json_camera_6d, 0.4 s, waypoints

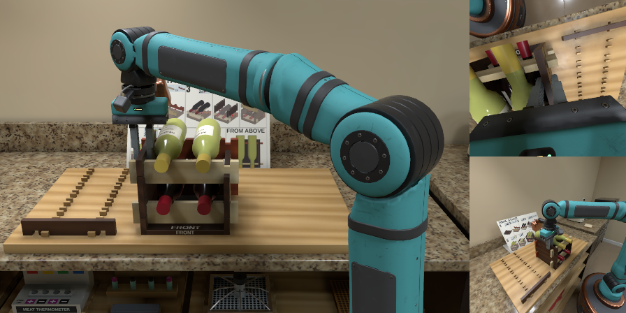R -197 -6 1053, 0 93 36, -100 0 0, 17. Camera 1450, 0 -93 -36
{"arm": {"position": [-0.197, -0.006, 1.053], "rotation": [0.003, 0.360, -0.933, -1.000, -0.002, -0.004], "gripper": 0.017}}

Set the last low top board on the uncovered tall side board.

{"arm": {"position": [-0.197, -0.019, 1.048], "rotation": [0.003, 0.361, -0.933, -1.000, -0.003, -0.005], "gripper": 0.017}}
